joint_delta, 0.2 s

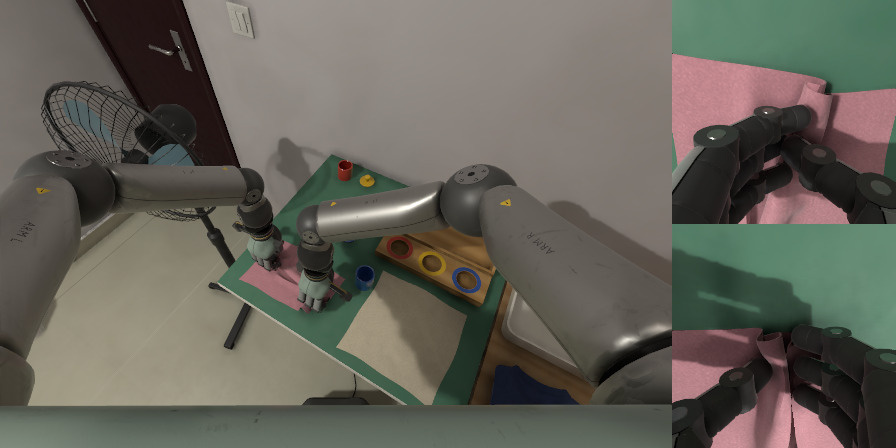R joints 71 -2 -117 73 -59 -10 18, 444 46 19, -1 1 -100, -85 53 1, 14, tips 0 -17 145, 23 14 146, 0 14 147, -23 12 147. L joints 76 23 -119 72 -54 -3 -69, 551 183 25, 1 1 -100, 86 -51 1, 0, tips 0 7 141, 23 7 143, 0 -4 148, -23 0 143. Torso joints 884. Base. Camera 129 1 800, 58 0 -82, 0 -100 0

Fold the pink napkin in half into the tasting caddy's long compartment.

R499499499497501501498486t500505500i500496500m500495500r500495500 L500500500499500500500500t500493497i500500500m500512494r500500500 B500500500
